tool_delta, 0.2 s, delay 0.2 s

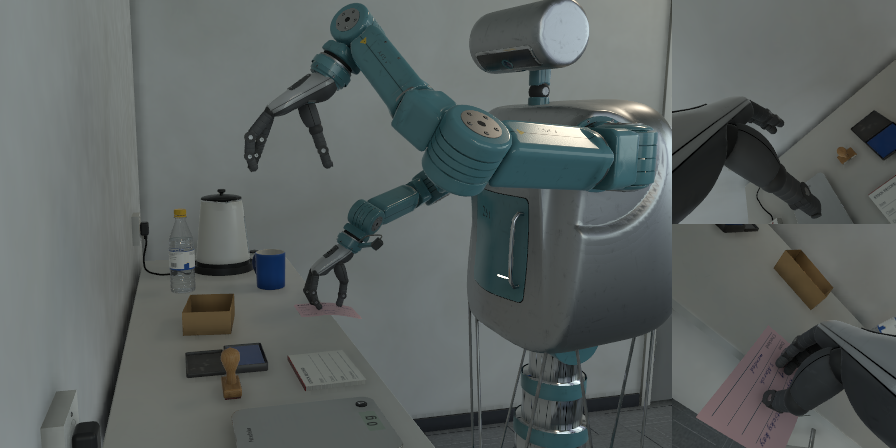R -18 439 1500, 4 100 -1, -97 4 -23, 34, tips 15 22 124, 21 71 125, 4 71 125. L -71 72 1022, 0 100 0, 97 0 24, 96, tips 15 12 123, 21 -106 124, 4 -106 125. Camera 454, 0 16 99, 100 0 0

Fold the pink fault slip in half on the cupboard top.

R500497508469501499501t500500500i500500501m500500500 L500500500
